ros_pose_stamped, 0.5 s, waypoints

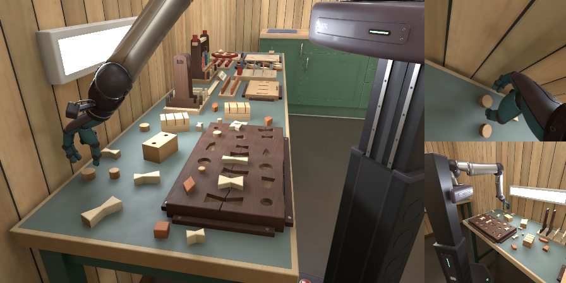R 612 -316 57, 0 0 -100, 71 -71 0, 48, tips 15 15 124, 24 78 126, 6 78 125, -10 40 66, -22 39 59. Base. Camera 583 432 429, -36 -83 -43, -92 40 -1
pose: {position: {x: 0.6118, y: -0.3161, z: 0.0574}, orientation: {x: -0.924, y: -0.383, z: 0.000, w: 0.001}}
gripper: {position: 0.0484}
thumb: {thumb_x: 0.0151, thumb_y: 0.0149, thumb_z: 0.1240}
index: {index_x: 0.0238, index_y: 0.0782, index_z: 0.1255}
middle: {middle_x: 0.0060, middle_y: 0.0784, middle_z: 0.1253}
ring: {ring_x: -0.0096, ring_y: 0.0401, ring_z: 0.0657}
little: {little_x: -0.0215, little_y: 0.0389, little_z: 0.0593}
base: {forward: 0.0000, left: 0.0000, turn_left: 0.000}

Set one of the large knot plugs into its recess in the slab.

pose: {position: {x: 0.6121, y: -0.3154, z: 0.0239}, orientation: {x: -0.924, y: -0.383, z: 0.000, w: 0.002}}
gripper: {position: 0.0338}
thumb: {thumb_x: 0.0152, thumb_y: 0.0260, thumb_z: 0.1230}
index: {index_x: 0.0228, index_y: 0.0714, index_z: 0.1246}
middle: {middle_x: 0.0060, middle_y: 0.0717, middle_z: 0.1243}
ring: {ring_x: -0.0096, ring_y: 0.0401, ring_z: 0.0637}
little: {little_x: -0.0209, little_y: 0.0389, little_z: 0.0588}
